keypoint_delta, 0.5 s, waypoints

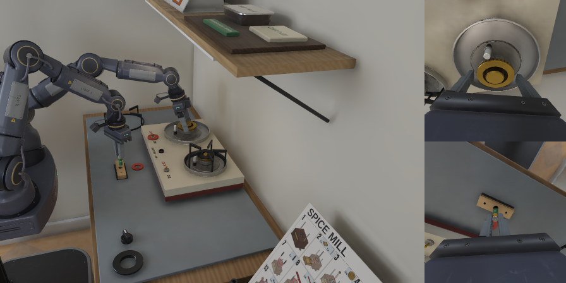R -328 731 1156, 1 100 0, -76 0 66, 13. L -80 700 1377, 31 95 -1, 1 0 100, 96. Base. Camera 827, 2 50 87, 100 -4 0

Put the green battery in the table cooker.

R581443528495501504502501498 L495483500
